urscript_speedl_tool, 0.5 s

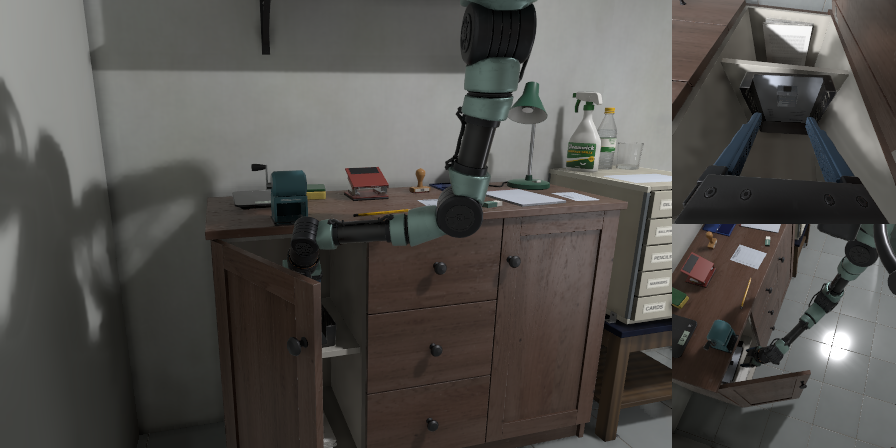R -97 446 1052, -15 79 59, -97 0 -24, 66. Camera 637, 0 25 97, 100 1 0

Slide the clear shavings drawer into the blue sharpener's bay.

speedl(in_tool([0.049, 0.000, 0.065, 0.00, 0.00, 0.00]), a=5)
rq_move(46)
